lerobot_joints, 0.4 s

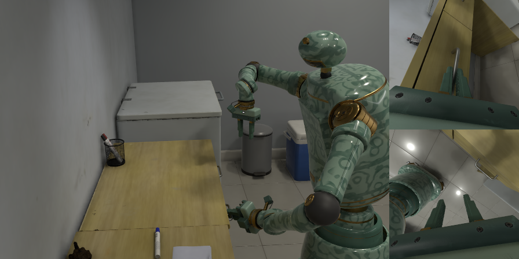R joints 114 56 -93 137 130 -108 66, 388 -205 873, 0 -1 -100, 76 -65 0, 40. L joints 61 49 -103 105 -70 -34 67, 485 85 672, 63 -73 -25, -37 -1 -93, 9. Torso joints 184. Base. Camera 632 1461 1482, -2 -94 -33, -100 3 -3
{"right_j1.pos": 113.7, "right_j2.pos": 56.1, "right_j3.pos": -93.5, "right_j4.pos": 137.4, "right_j5.pos": 129.9, "right_j6.pos": -108.3, "right_j7.pos": 66.0, "right_grip.pos": 37, "left_j1.pos": 61.2, "left_j2.pos": 48.7, "left_j3.pos": -103.5, "left_j4.pos": 105.5, "left_j5.pos": -69.9, "left_j6.pos": -34.3, "left_j7.pos": 66.7, "left_grip.pos": 8, "t1.pos": 183.8, "forward.pos": 0.0, "left.pos": 0.0, "turn_left.pos": 0.0}

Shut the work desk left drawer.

{"right_j1.pos": 113.6, "right_j2.pos": 56.1, "right_j3.pos": -93.5, "right_j4.pos": 137.2, "right_j5.pos": 129.8, "right_j6.pos": -108.3, "right_j7.pos": 65.8, "right_grip.pos": 37, "left_j1.pos": 62.0, "left_j2.pos": 48.0, "left_j3.pos": -103.1, "left_j4.pos": 104.1, "left_j5.pos": -69.9, "left_j6.pos": -33.3, "left_j7.pos": 66.9, "left_grip.pos": 4, "t1.pos": 183.8, "forward.pos": -0.2, "left.pos": 0.1, "turn_left.pos": 0.0}
